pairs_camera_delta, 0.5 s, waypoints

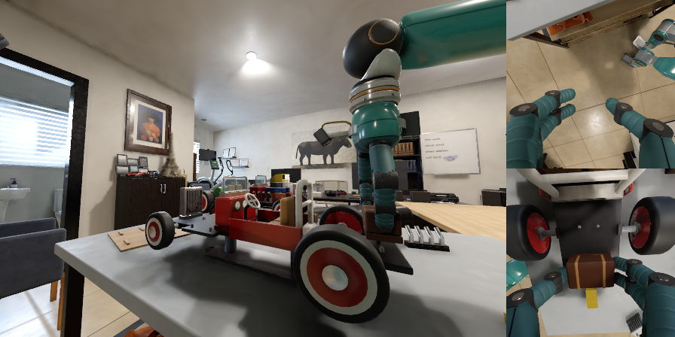R 174 61 232, 1 100 -7, 50 6 87, 53, tips 0 -35 145, 12 35 147, -12 35 146. L -386 -51 159, 0 100 -7, 63 -5 -78, 39, tips 0 29 145, 12 -28 147, -12 -28 146. Base. Camera 154, 0 -100 7

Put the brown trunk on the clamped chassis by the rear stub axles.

R: position x=+0 y=+12 z=-1 rotation rx=+0.0 ry=+0.0 rz=+1.0 grip=-15 thumb thumb_x=+0 thumb_y=+17 thumb_z=-4 index index_x=+0 index_y=-13 index_z=-2 middle middle_x=+0 middle_y=-13 middle_z=-3 | L: position x=+0 y=+0 z=+0 rotation rx=+0.0 ry=+0.0 rz=-0.1 grip=+1 thumb thumb_x=+0 thumb_y=+0 thumb_z=+0 index index_x=+0 index_y=+0 index_z=+0 middle middle_x=+0 middle_y=+0 middle_z=+0
